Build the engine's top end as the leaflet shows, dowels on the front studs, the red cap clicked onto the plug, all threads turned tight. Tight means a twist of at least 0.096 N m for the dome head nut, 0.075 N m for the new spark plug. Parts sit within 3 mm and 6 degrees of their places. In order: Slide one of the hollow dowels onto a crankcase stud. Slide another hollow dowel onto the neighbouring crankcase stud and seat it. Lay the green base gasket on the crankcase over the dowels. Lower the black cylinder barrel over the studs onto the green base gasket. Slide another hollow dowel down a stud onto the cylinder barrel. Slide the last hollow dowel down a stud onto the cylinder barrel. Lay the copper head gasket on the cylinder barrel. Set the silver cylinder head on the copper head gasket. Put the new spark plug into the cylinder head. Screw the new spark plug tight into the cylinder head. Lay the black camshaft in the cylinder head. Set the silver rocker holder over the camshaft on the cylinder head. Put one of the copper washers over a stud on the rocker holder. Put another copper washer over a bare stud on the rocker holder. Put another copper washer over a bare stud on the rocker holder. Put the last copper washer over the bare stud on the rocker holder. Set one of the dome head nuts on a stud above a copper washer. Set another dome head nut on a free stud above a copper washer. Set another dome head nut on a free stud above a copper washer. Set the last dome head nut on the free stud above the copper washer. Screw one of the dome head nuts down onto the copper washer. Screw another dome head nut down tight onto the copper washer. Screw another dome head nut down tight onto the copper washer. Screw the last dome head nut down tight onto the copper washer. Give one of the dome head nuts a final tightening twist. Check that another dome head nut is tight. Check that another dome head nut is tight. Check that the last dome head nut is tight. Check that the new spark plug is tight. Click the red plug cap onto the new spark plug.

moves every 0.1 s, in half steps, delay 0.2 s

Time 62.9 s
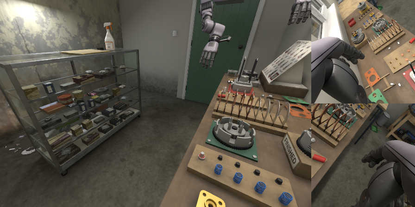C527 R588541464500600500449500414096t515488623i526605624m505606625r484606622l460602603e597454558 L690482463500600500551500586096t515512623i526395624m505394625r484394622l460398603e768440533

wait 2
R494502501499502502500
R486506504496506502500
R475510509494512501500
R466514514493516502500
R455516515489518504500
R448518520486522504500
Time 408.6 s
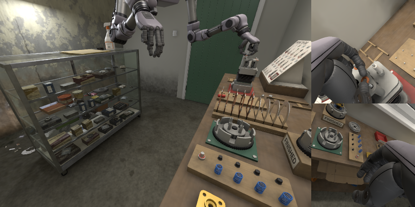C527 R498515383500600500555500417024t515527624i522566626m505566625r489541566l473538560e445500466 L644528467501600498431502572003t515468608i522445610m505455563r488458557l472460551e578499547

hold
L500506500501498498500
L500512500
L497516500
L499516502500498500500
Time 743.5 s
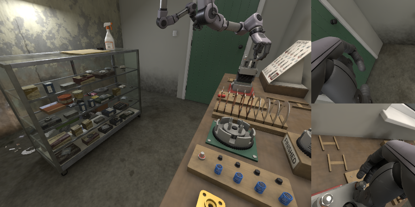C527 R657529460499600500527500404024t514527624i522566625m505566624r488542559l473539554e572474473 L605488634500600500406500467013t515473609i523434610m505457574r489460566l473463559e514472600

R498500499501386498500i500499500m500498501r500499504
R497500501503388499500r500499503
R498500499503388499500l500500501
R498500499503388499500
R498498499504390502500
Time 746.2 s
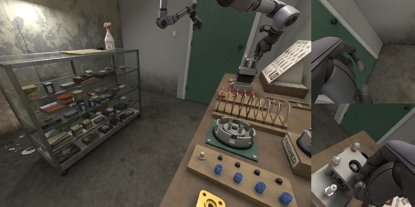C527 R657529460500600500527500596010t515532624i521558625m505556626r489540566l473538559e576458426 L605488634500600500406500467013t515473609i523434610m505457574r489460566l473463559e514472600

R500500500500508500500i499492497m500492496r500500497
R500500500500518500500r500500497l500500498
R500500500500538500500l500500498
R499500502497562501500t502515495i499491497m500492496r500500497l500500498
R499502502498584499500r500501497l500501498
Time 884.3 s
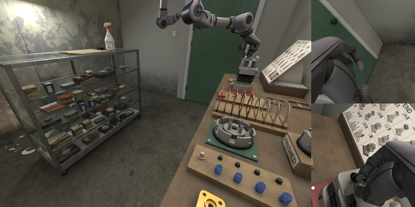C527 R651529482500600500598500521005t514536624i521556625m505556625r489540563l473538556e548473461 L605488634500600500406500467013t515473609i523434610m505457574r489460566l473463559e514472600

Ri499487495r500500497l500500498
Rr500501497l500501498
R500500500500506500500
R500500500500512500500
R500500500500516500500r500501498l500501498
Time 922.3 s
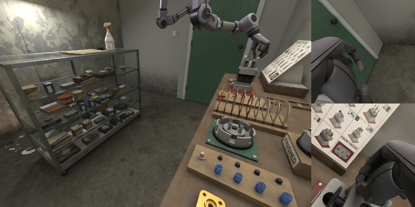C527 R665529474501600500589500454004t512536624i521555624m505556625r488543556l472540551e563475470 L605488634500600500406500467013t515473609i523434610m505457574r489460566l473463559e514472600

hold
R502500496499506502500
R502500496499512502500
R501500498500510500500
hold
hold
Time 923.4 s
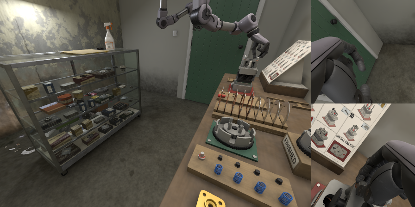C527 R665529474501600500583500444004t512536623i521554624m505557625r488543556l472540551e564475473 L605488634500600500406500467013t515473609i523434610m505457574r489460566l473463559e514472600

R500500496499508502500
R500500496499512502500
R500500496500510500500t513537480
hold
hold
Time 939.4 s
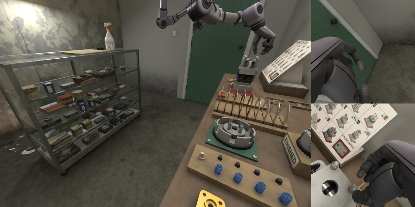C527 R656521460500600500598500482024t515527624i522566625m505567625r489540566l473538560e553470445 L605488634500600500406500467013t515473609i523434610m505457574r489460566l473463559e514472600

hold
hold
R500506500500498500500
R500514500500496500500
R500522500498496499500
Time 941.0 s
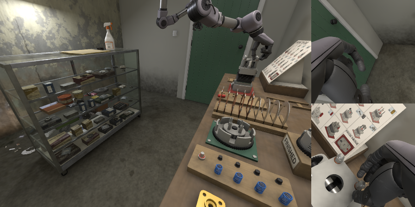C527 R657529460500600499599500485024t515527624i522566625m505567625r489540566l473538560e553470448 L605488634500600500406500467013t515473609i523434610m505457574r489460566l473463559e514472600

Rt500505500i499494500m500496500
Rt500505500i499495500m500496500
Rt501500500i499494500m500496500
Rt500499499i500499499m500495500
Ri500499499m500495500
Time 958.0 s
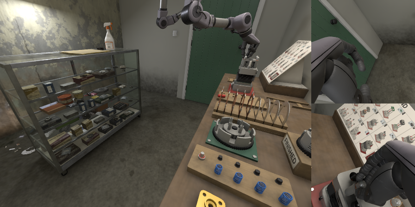C527 R651529482499600500599501513012t512533624i522559624m505562625r488543556l472541551e548474463 L605488634500600500406500467013t515473609i523434610m505457574r489460566l473463559e514472600

Rt502498501i500502501r500499505l500498505
R500500500500496500500t501501501m500499500r500500504l500499504
R500500500500492500500
R500500500500486500500i500499500r500500502
R500498500500480500500
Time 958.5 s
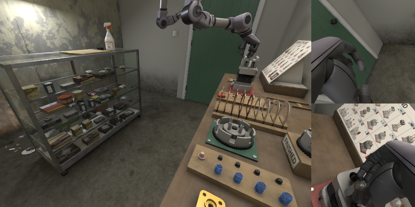C527 R651529482500600500599500514024t515527624i522566625m505566625r489540564l473537558e548474463 L605488634500600500406500467013t515473609i523434610m505457574r489460566l473463559e514472600

R498492499500478500500
R498486499500480500500
R500478500500484500500
R501472498
R498466490501502503500
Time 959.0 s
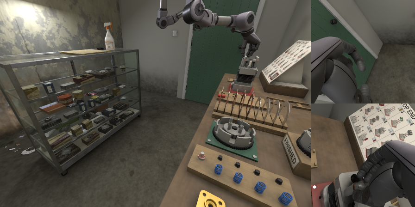C527 R651528482500600500595500530022t515528624i522565625m505565625r489540566l473537559e549473458 L605488634500600500406500467013t515473609i523434610m505457574r489460566l473463559e514472600

R495464482500514504500
R492464474499526506500
R491468467498536508500
R491482458498546508500
R490496451499554506500
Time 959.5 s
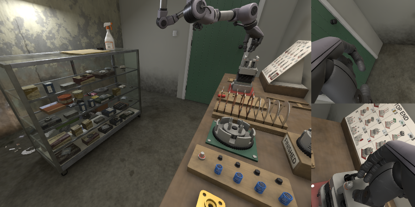C527 R650519478497600500597503524022t515528624i522565625m505565625r489540566l473537559e549472453 L605488634500600500406500467013t515473609i523434610m505457574r489460566l473463559e514472600

R490506451497556501500
R490514449496558498500
R492526456497550497500
R492536461496542494500
R492540470496536494500
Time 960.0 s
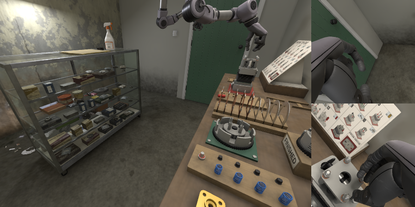C527 R647518465494600502597506475022t515528624i522565625m505565625r489540566l473537559e547471451 L605488634500600500406500467013t515473609i523434610m505457574r489460566l473463559e514472600

R495536478496526494500
R499526484498518495500
R500516491499510497500
R499508497
R500504500500502500500
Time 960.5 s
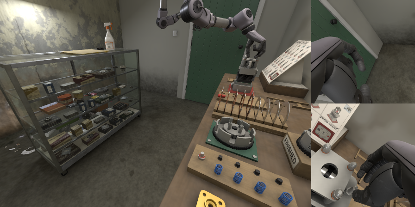C527 R646527457500600500585501447022t515528624i522565625m505565625r489540566l473537559e545471453 L605488634500600500406500467013t515473609i523434610m505457574r489460566l473463559e514472600

hold
hold
R500506500t500498500i500501500m500502500
R500516500
R500528500498502499500m500501500
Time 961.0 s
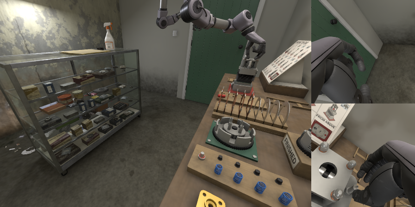C527 R646528457500600500584501446022t515528624i522565625m505565625r489540566l473537559e545471454 L605488634500600500406500467013t515473609i523434610m505457574r489460566l473463559e514472600

R500536500i500501500
R502534501
R500526500500498500500
R500522500500494500500
R500522500500492500500
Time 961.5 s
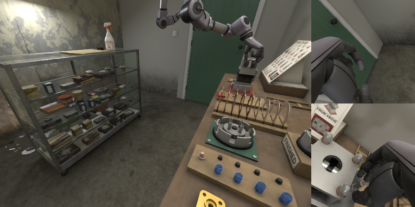C527 R646535457500600499584500445025t515527624i522567625m505567625r489540566l473537559e546472456 L605488634500600500406500467013t515473609i523434610m505457574r489460566l473463559e514472599

R500518500
R500512500501496498500
hold
hold
hold
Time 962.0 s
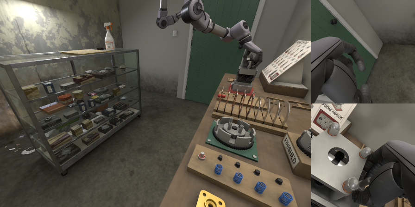C527 R646541457500600500586500449025t515527624i522567625m505567625r489540566l473537559e546472456 L605488634500600500406500467013t515473609i523434610m505457574r489460566l473463559e514472600

Rt500502500i500499500m500499500
R500500500t500505500i500496500m500496500
Rt500505500m500496500
Rt500505500i500496500m500496500
Rt500505500i500496500m500496500
Ri500496500m500496500
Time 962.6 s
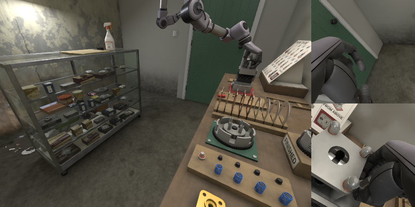C527 R646541457500600500586499450017t515531624i522564625m505563625r489540566l473537559e546472456 L605488634500600500406500467013t515473609i523434610m505457574r489460566l473463559e514472600

Rt500499500i500495500m500495500
Ri500495500m500500501
Rt500503499i500499500m500499500
Rt502519494i500494497m500493496r500500499l500500499
Rt503530488i499488494m500487493r500500497l500500497
Rt503529488i499486494m500487493
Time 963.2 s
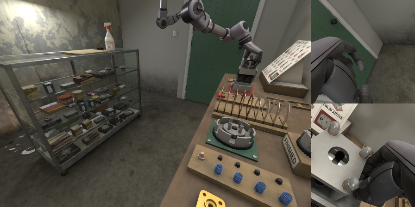C527 R646540457500600500586499450012t515532625i521559626m505560626r489540566l473537559e546472456 L605488634500600500406500467013t515473609i523434610m505457574r489460566l473463559e514472600

Rr500500497
Rm500487493r500500497l500500498
Rl500500498
Rr500500497l500500498
Rl500501498
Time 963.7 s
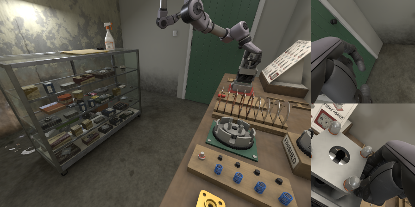C527 R646541457500600500586500450008t515535624i521558624m505559625r489540562l473537556e546472456 L605488634500600500406500467013t515473609i523434610m505457574r489460566l473463559e514472600

Rr500501497l500501498
R501500498500508500500
R501500498500516500500
R501498498500518500500t504531486i499486495m500485493r500501498l500501499
R501498498500518500500t505534483i499484493m500483491
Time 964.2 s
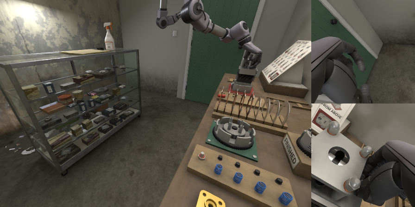C527 R646541457500600500583500445008t514535624i521557624m505559625r488541557l473538552e547472457 L605488634500600500406500467013t515473609i523434610m505457574r489460566l473463559e514472600

R501500498499518502500t506535483r500501499l500501499
R501500498499518502500t507537480i499483492m500481490l500501499
R499498497500512500500r500501500
Rt508538480
hold
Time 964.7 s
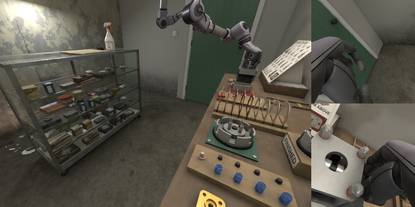C527 R646541458500600500574500433007t512536624i521556624m505559625r488543556l472540551e549473460 L605488634500600500406500467013t515473609i523434610m505457574r489460566l473463559e514472600

hold
R499500497500506500500
R499500497500512500500
R499500497500516500500
R499500497499514502500t510537480m500480489
R499500497499508502500
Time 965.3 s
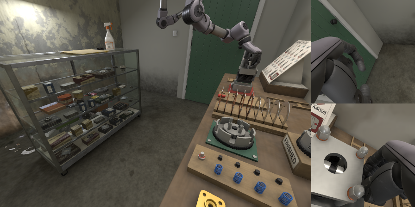C527 R646541458500600500571500430007t512536624i521556624m505559625r488543556l472540551e549473461 L605488634500600500406500467013t515473609i523434610m505457574r489460566l473463559e514472600

R499500497500504500500
hold
Rt512537480
Rt509529487i499488495m500485492
Rt503511497i500496499m500495498
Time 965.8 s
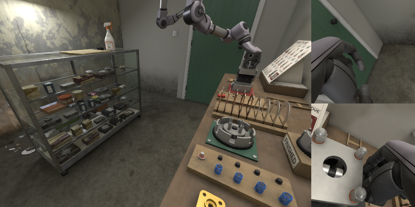C527 R646541458500600500566500425007t511536624i521556624m505559625r488543556l472540551e551474463 L605488634500600500406500467013t515473609i523434610m505457574r489460566l473463559e514472600

R499500497500498500500t499500500i500501500m500501500
R499500497500496500500t500499500
R499500497499494502500i500501500
R499500497499488502500t501500500i500501500m500501500
R499500497500482500500t500498499i500503500m500503500
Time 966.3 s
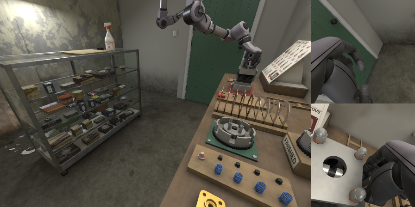C527 R646541457500600500567500426012t511533624i521558624m505561625r488543556l472540551e550474462 L605488634500600500406500467013t515473609i523434610m505457574r489460566l473463559e514472600

R496500498500480500500t501494499i501508500m500507500r500499503l500499502
R498500499500480500500t503493499i501510500m500505500r500498506l501498505
R500494500501482498500t503495501r500497507l501498506
R500488500501488498500t502499501i500502501r500498506l500499505
R500478500500494500500r500499504l500500504
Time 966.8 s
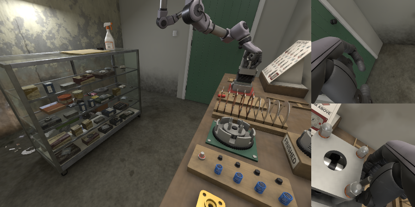C527 R646540457500600500579500438025t513527623i522567625m505567625r488541560l473538554e548473458 L605488634500600500406500467013t515473609i523434610m505457574r489460566l473463559e514472600

R502470501
R500466500500498500500i500499500
R499462502500496500500r500500501
R500464500500494500500
R500468500502492501500
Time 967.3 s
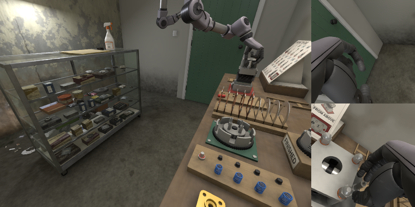C527 R646533457500600500582500443026t514527624i522567626m505567625r489540565l473538559e546472456 L605488634500600500406500467013t515473609i523434610m505457574r489460566l473463559e514472600

R500482500
R500494500
hold
hold
R499496502499498502500
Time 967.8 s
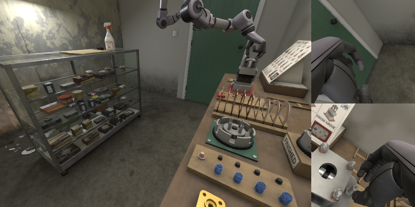C527 R646528457500600501584500446025t514527624i522567625m505567625r489540566l473538559e545471454 L605488634500600500406500467013t515473609i523434610m505457574r489460566l473463559e514472600

R497492505498494504500
R497484512498488508500
R494478517501480512500
R492470523501474516500
R489464528500468520500
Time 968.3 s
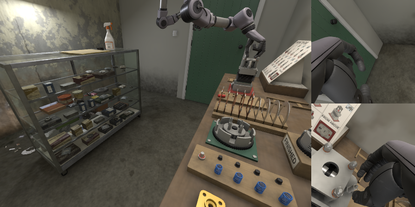C527 R645525459496600500587504452025t514527624i522567625m505567625r489540566l473538559e545471454 L605488634500600500406500467013t515473609i523434610m505457574r489460566l473463559e514472600

R487462538501460522500
R485466542502454523500
R482476543503448521500
R482488544506446520500
R481496546507444519500
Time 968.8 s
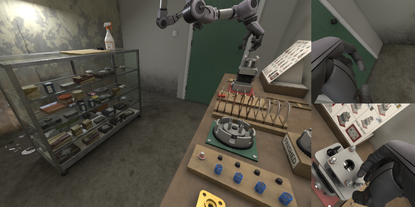C527 R641516468478597495597521485025t514527624i522567625m505567625r489540566l473538559e549472454 L605488634500600500406500467013t515473609i523434610m505457574r489460566l473463559e514472600

R481500546508442515500
R480500544510442511500
R481500542512442508500
R481500542514442504500
R479500541514442502500
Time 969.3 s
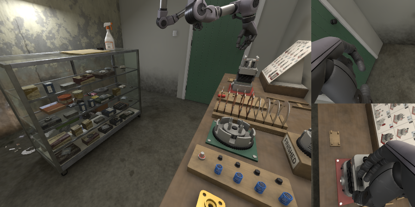C527 R635515480469594487586533538025t514527624i522567625m505567625r489540566l473538559e552473457 L605488634500600500406500467013t515473609i523434610m505457574r489460566l473463559e514472599

R479500541516442499500
R480502539518444495500
R478508538519444493500
R478518538519446491500
R480534535519448487500
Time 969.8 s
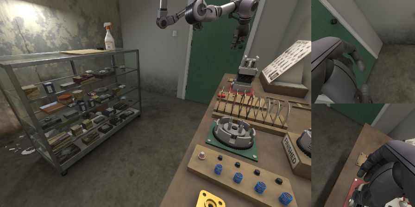C527 R629516492480597486548522585025t514527624i522567625m505567625r489540566l473538559e552473458 L605488634500600500406500467013t515473609i523434610m505457574r489460566l473463559e514472599

R480546533520452485500
R481548527519458487500
R485544522517466488500
R490536517513472491500
R491528515510478493500
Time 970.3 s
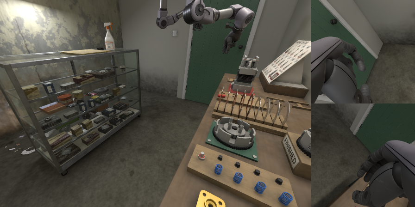C527 R625526500495600497513504599025t514527624i522567625m505567625r489540566l473538559e550473459 L605488634500600500406500467013t515473609i523434610m505457574r489460566l473463559e514472599

R495518511507486494500
R497512505504492495500
hold
hold
hold
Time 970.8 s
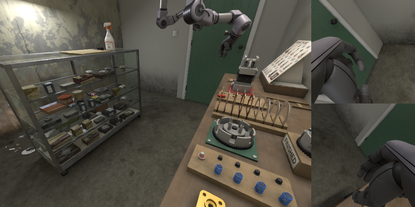C527 R624532504500600504497496600025t514527624i522567625m505567625r489540566l473538559e550473460 L605488634500600500406500467013t515473609i523434610m505457574r489460566l473463559e514472599

B499497498
B494489493
R499500497 B488478487
B482466480
B477457474
B473450470
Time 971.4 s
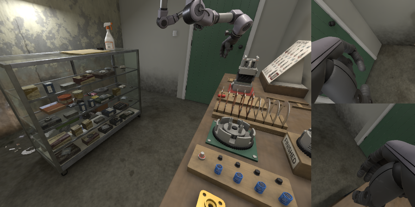C527 R622532494500600504500496600025t514527624i522567625m505567625r489540566l473538559e546473449 L607488625500600500405500469013t515473609i523434610m505457574r489460566l473463559e515472591

B471446467
B471445466
B471446467
B473450469
B476457473
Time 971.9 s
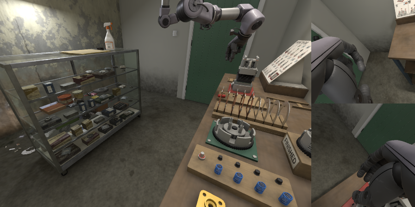C527 R612532452501600504512496599025t514527624i522567625m505567625r489540566l473538559e531473416 L613488584500600500402500481013t515473609i523434610m505457574r489460566l473463559e517472560

B481465479
B487475485
B494487492
hold
hold
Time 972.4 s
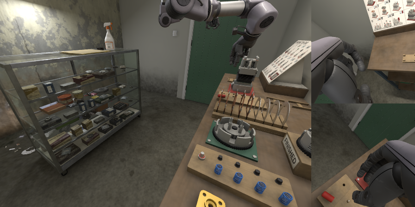C527 R602532424501600503520496598025t514527624i522567625m505567625r489540566l473538559e520473398 L613488555500600500401500489013t515473609i523434610m505457574r489460566l473463559e516472543

hold
hold
hold
hold
R500504500 L500504500
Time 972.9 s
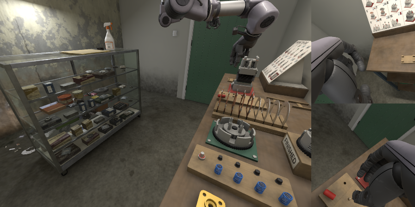C527 R602532424501600503520496598025t514527624i522567625m505567625r489540566l473538559e520473398 L614488555500600500401500489013t515473609i523434610m505457574r489460566l473463559e516472542

R500512500e500512500 L500512500e500512500
R500526500e500528500 L500526500e500528500
R500538500e500540500 L500538500e500540500
R500548500e500542500 L500548500e498542498
R500552500e502542502 L500552500e496542497
R500544500e500540500 L500544500e498540498
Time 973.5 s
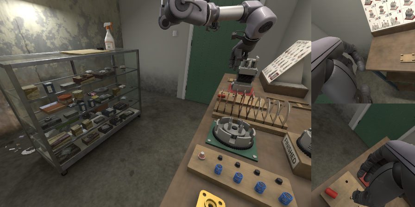C527 R602539424501600503520496598025t514527624i522567625m505567625r489540566l473538559e520481398 L614495555500600500401500489013t515473609i523434610m505457574r489460566l473463559e516480542

R500540500e500540500 L500540500e500540500
R500540500e500540500 L500540500e500540500
R500540500e500540500 L500540500e500540500
R500540500e500540500 L500540500e500540500
R500540500e500540500 L500540500e500540500
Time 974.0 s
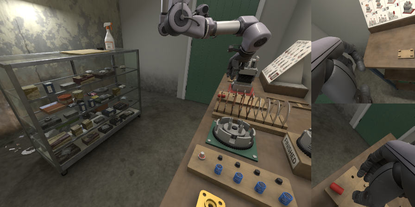C527 R602551424501600503520496598025t514527624i522567625m505567625r489540566l473538559e520492398 L614507554500600500401500489013t515473609i523434610m505457574r489460566l473463559e516491541

R500538500e498540500 L500538500e500540500
R500538500e498540500 L500538500e502540500
R500538500e500540500 L500538500e502540500
R500540500e500542500 L500540500e500542500
R500534500e498540498 L500534500e502540502
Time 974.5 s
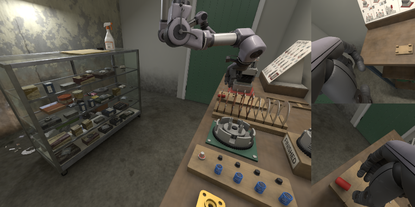C527 R602560424501600504520496598025t514527624i522567625m505567625r489540566l473538559e520500398 L614517554500600500401500489013t515473609i523434610m505457574r489460566l473463559e516499541

R500524500e498536498 L500524500e505536505
hold
R500502500
hold
hold
